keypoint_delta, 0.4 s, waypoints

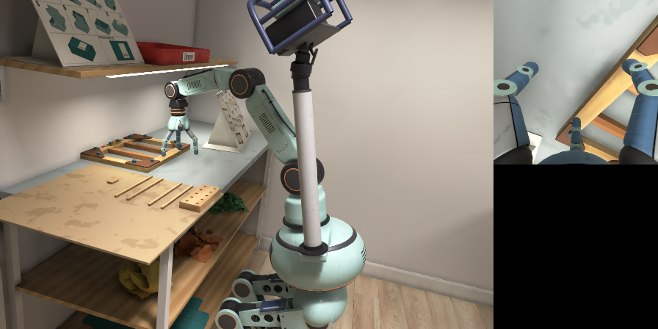R -225 481 1590, 13 99 -4, -95 14 27, 138, tips 0 -70 147, 70 41 144, -69 42 144. Base. Camera 534, 4 31 95, 99 -12 0

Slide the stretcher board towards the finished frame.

R523484428490500504515499496t500500500i491494503m508493502 B500500500
